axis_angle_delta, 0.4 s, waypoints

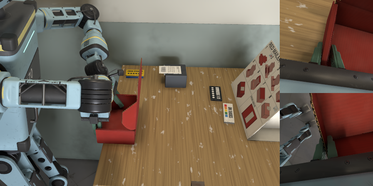R 301 -32 42, 0 -1 -100, 99 -15 0, 7. L 404 160 40, 51 -9 -86, -15 -99 1, 21. Base. Camera 412 -1010 917, 6 82 -58, 100 -8 -1

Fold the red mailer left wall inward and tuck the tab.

right position: 0.0 0.0 0.0; gripper: 0.9
left position: 0.0 0.0 0.0; rotation: 0.99 -0.11 -0.04 0.6; gripper: 1.4
